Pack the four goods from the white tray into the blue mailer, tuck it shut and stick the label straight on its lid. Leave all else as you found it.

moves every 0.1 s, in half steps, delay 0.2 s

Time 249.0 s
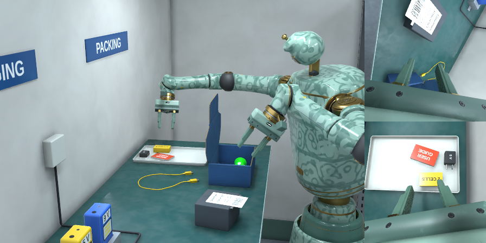C515 R478644742495584445400494500049e553596778 L551620591443582503418443506045e627599538

hold
R499502498500502500500
hold
hold
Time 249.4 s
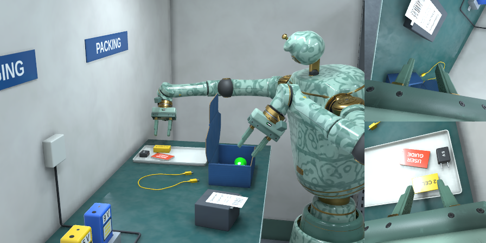C515 R475650739491582444401500515049e552602775 L551619591443582503418443506045e627599538

hold
R503498500
R502500499500500500540
R501512492500500500540
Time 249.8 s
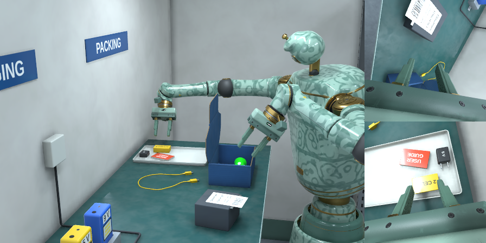C515 R475650739491582443401500515049e552602775 L551620591443582503418443506045e627599538

R500528483500500500540
R498538477500500500512
R497542480
R499542486
